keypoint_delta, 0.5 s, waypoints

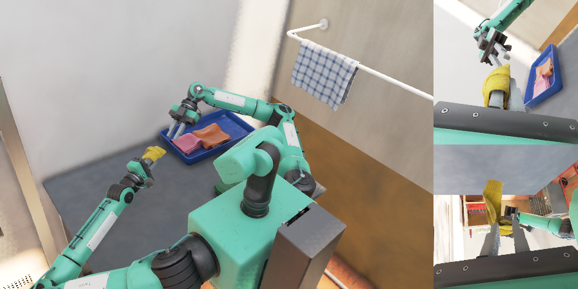R -102 820 1098, -39 58 -71, 88 1 -48, 22. L -155 849 1003, 47 -16 87, 36 93 -2, 8. Base. Camera 1100, 5 61 79, 100 -9 0

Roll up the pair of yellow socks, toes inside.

R500500500 L500500500498496500502504500 B500500500
